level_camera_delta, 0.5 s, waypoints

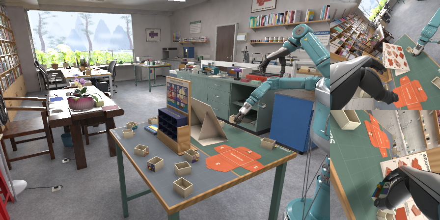R 521 537 1397, -30 91 30, -72 0 -69, 48, tips 15 15 124, 22 78 125, 4 78 125. L 555 161 1079, -9 99 -8, 71 1 -70, 71, tips 15 -4 125, 21 -90 126, 4 -90 125. Base. Camera 628, -1 30 95, 100 3 0

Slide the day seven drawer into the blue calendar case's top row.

R502498500501500500485t501519497i500488498m500493498 L544636512493568511501t500500500i500500500m500500500
